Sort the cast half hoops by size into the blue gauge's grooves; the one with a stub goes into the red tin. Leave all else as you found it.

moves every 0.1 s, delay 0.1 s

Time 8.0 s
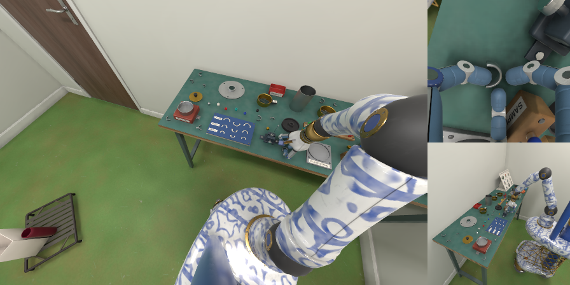C561 R587656329492598517534487593019t500482632i515509633m485509633e559536273

Ri496498500m504498500
Rt500504500i496498500m504498500
Rt500504500i496498500m504498500
Rt500504500i496498500m504498500
Rt500504500i496497500m504497500
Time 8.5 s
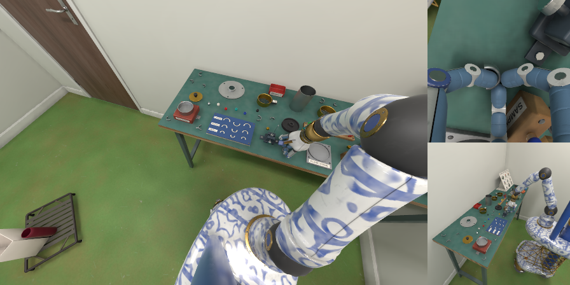C561 R587656329492598517534487593006t500490632i509506633m491506633e559536273

Rt500500499i499499499m501499499
Rt500502498i497498497m503498497
Rt500503497i496497495m504497495
R500496500i496497497m504498497
R500488500
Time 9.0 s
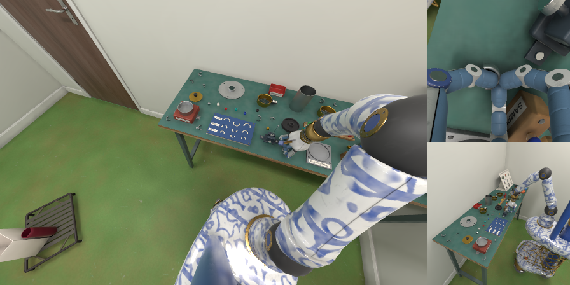C561 R587656329492598517534487593003t500490632i507505632m493505632e559536273

R500477500m503497498
R500465500t500504498
R501458500
R500455500500500500500
R500461500
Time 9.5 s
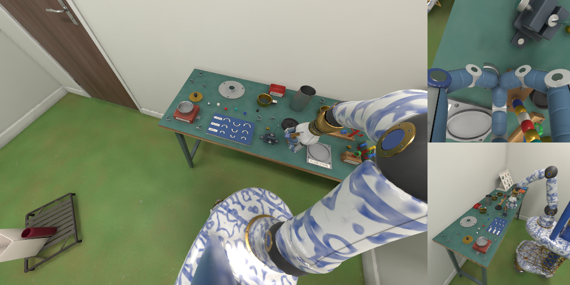C561 R588639329492598517534486593002t500490633i507505632m493505632e555532264

R500472500
R500484500
R500493501i498496498m502496498
hold
hold
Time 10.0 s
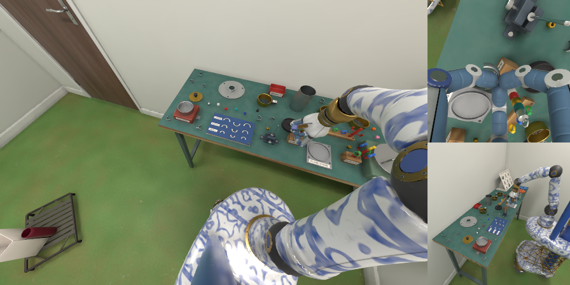C561 R587628329492598517534486593002t500490633i507505632m493505632e553530257

hold
R497490500500501500500
R491480501500502500500
R475480504499504500500
R460486508497507500500
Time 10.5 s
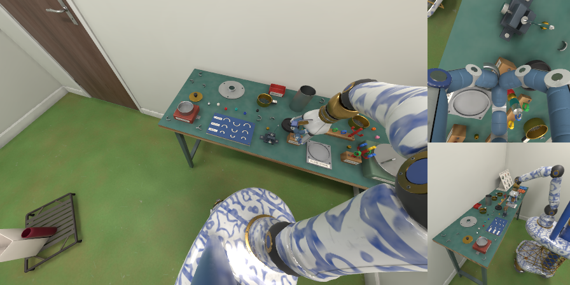C561 R584623330492598517536486592002t500490633i507505632m493505632e552529255

R448495510497510500500
R443504512497511501500
R443509515497511501500t500505496i499496498m501496498
R444511518497511501500
R446511522497511501500
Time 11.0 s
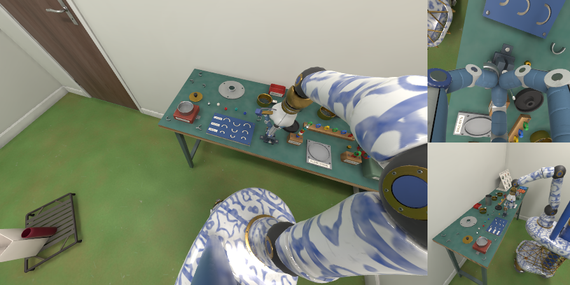C561 R552624338495599512555492583003t500490633i508505632m493505632e546529256

R449511526497511501500e482509530
R451512531498512500500
R452513534498512500500
R457519534498510501500
R461527532499509501500
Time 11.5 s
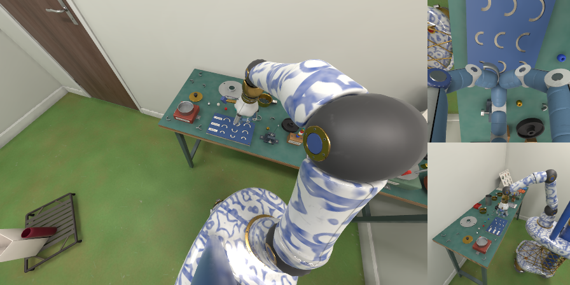C561 R528630353498600507570496571003t500490633i508505632m493505632e538535271

R472537524500507500500
R482542516500505500500
R493535508
R499525502
R502513500
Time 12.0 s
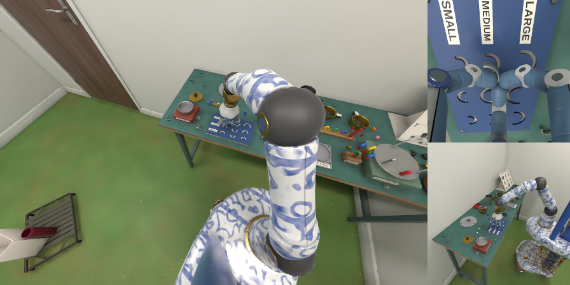C561 R517649363499600506576497565003t500490633i508505632m493505632e529546288

R501503500
hold
hold
R500502501498499499500
R500504502497498499500
R500506501497498499500
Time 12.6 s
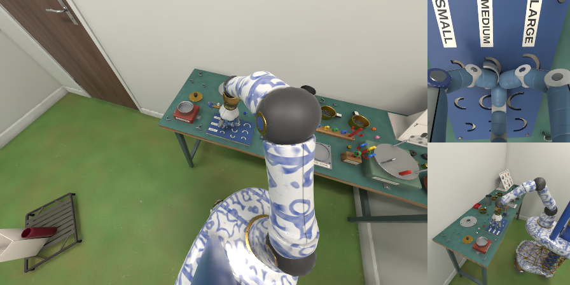C561 R517652363499600505576497565003t500490633i508505632m493505632e529548290

R501505500
hold
R500502500
hold
R501500501
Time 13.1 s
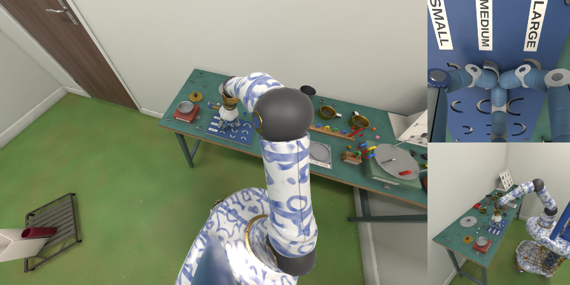C561 R517654363500600503575498567003t500490632i508505632m493505632e528550292

R501500501
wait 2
Rt500503498i499498499m500498499
Rt500501500i499500500m501500500
Rt500499500i501501500m499501500
Rt500498500i502501500m498501500
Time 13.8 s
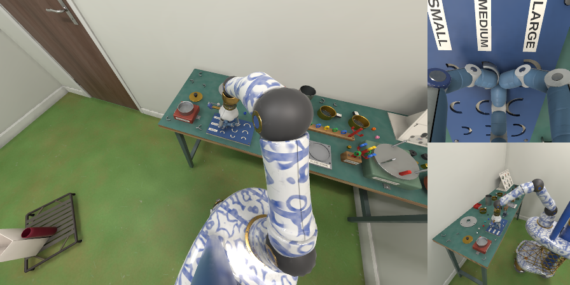C561 R517654363500600503575498567003t500490633i508505632m492504632e528550292

Rt500497500i503501500m497501500
Rt500496500i503501500m497501500
Rt500495500i503502500m497502500
hold
Rt500497500
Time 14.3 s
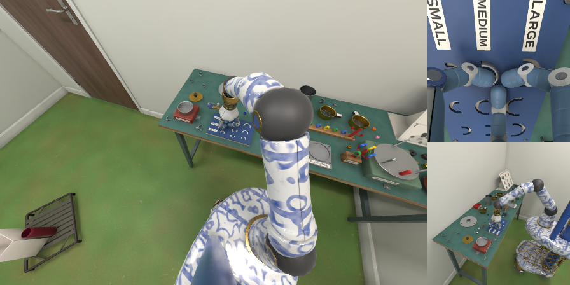C561 R517654363500600503575498567010t500485632i511506632m489506632e528550292

hold
hold
Rt500500501
R500498500t500501501
R500495500
R502488500t500502500i501500500m499500500
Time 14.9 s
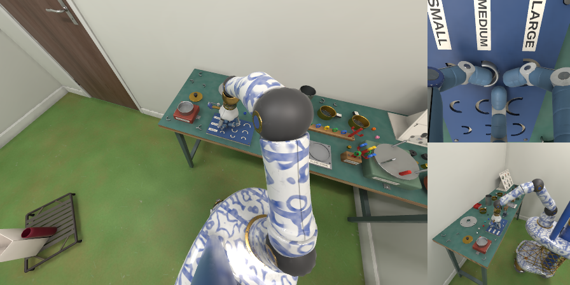C561 R517653363500600503575498567014t500483633i512507632m488507632e528550292

R504480500500499500500
R515477503500496500500
R532480508500491500500
R546486511500488500500
R553493512499487499500
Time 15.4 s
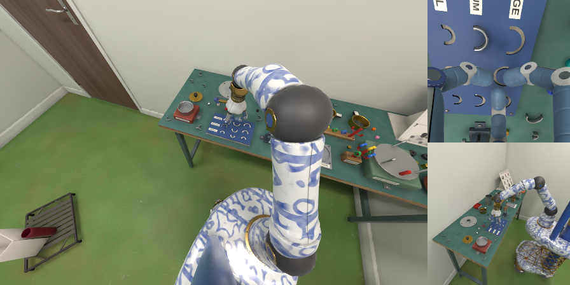C561 R527644365499600503568498573014t500485633i513507632m487507632e533547290

R556498512499486499500
R556501513499485500500
R557502513500485500500
R557503513500485499500
R554504512499486499500
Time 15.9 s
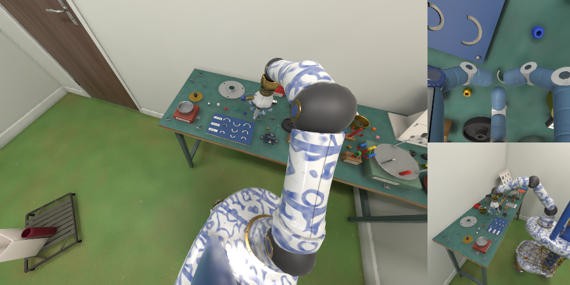C561 R558643372499600501546499589014t500485633i513507632m487507632e547550295

R551503512500487499500
R543502510500489499500
R531501506500492499500
R518501504500495500500
hold
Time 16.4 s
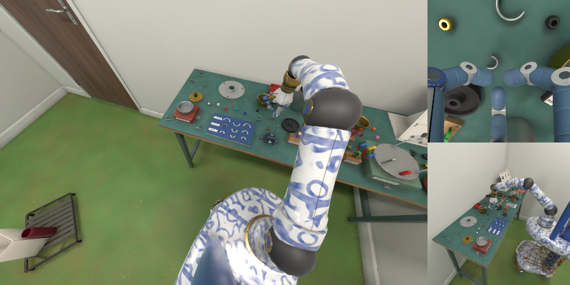C561 R581645376500600500526500597014t500485633i513507632m487507632e561559301

R501500500
hold
hold
R500508500t500497500i503502500m497502500
R500516499
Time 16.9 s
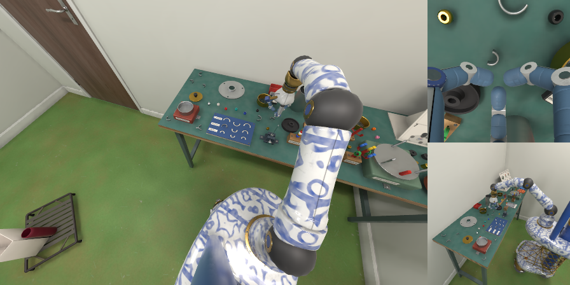C561 R582646377500600500526500597015t500484633i513508632m487507632e561559302

R500520499
R500520499
R500516500
R500512500
hold
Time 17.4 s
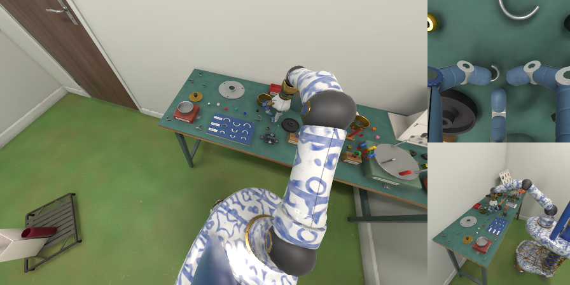C561 R582655376500600500526500597020t500482633i516509632m484509632e561562303

R500502500
hold
hold
Rt500504500i498499500m502499500
Rt500506500i496498500m504498500
hold
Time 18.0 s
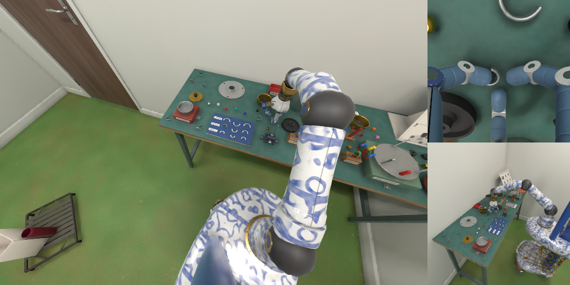C561 R582656376500600500526500597018t500484633i515509632m485509632e562562304

Rt500505500i496498500m504498500
Rt500504500i496497500m504498500
Rt500504500i496497500m504498500
Rt500505500i496497500m504497500
Rt500505500i496498500m504497500
